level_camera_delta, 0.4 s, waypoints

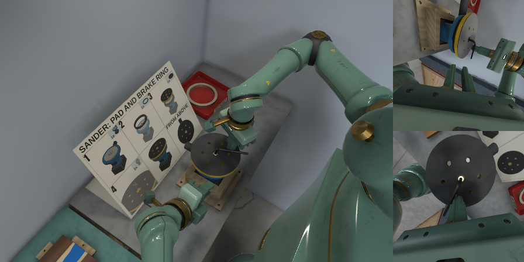R 145 741 490, -1 100 0, -54 -1 84, 0. L 69 720 341, 55 49 68, 30 -87 39, 15. Base. Camera 1810, 5 81 59, 100 -6 0

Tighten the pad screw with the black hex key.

R502500496500500499500 L500500500 B500500500
